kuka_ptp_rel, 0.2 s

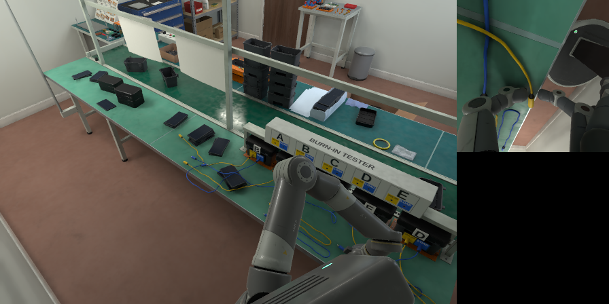R joints 62 62 -59 113 -87 -79 -63, -38 -439 755, 22 9 -97, -25 97 3, 16, tips 0 -20 157, 30 124 157, 0 18 160, -30 125 157. Torso joints 704. Base. Camera -42 220 1868, 49 -55 -68, -76 -65 -3

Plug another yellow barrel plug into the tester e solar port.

GRIP(5.8)
SET_thumb({thumb_x 0.0, thumb_y 5.4, thumb_z 0.1})
SET_middle({middle_x 0.0, middle_y -5.1, middle_z 0.5})
